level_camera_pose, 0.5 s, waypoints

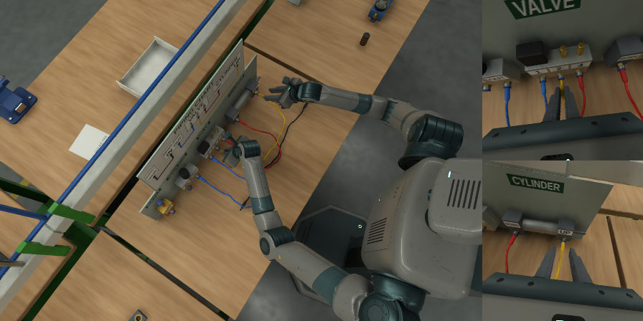R 69 1354 735, -57 73 37, 55 0 84, 34. L -123 1393 478, -40 88 27, 56 0 83, 10. Base. Camera 1467, -4 95 30, 100 4 0
R517839434443573537555500584034 L469848370460588527556500583010 B500500500

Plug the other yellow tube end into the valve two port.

R517838434 L466848372460588527556500583005
